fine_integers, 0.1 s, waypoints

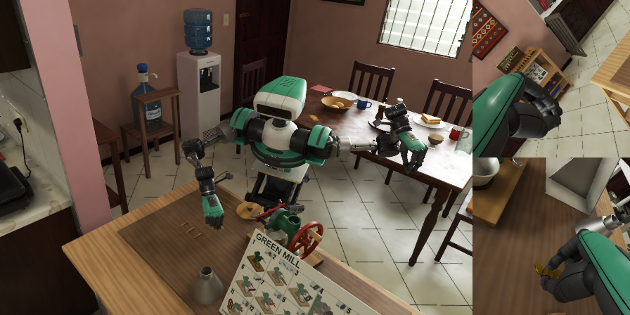R 635 -42 74, -1 -1 -100, 64 77 -1, 0, tips 15 37 124, 16 55 126, 7 45 63, -10 43 56, -22 41 51. L 311 579 369, 16 18 -97, -66 -71 -24, 0, tips 15 -43 124, 23 -52 125, 7 -51 125, -10 -41 60, -21 -40 54. Base. Camera 1529 456 1026, -77 -37 -52, -45 89 4
63452,-4158,7372,-10642,-29463,163,0,1528,3672,12370,1607,5521,12569,659,4473,6314,-1013,4258,5610,-2166,4132,5106,31098,57913,36865,-27084,10695,-1306,0,1541,-4262,12437,2347,-5203,12503,665,-5092,12534,-957,-4090,6006,-2114,-4040,5438,0,0,0

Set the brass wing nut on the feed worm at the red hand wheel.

63456,-4154,7301,-10636,-29457,164,53,1693,4802,11977,1798,4214,12075,656,4476,6306,-1064,4214,5652,-2104,4090,5134,31121,57906,36883,-27040,10907,-1285,0,1491,-3962,12487,2397,-5803,12703,605,-4695,12235,-965,-4108,5983,-2033,-4013,5518,-60,13,2
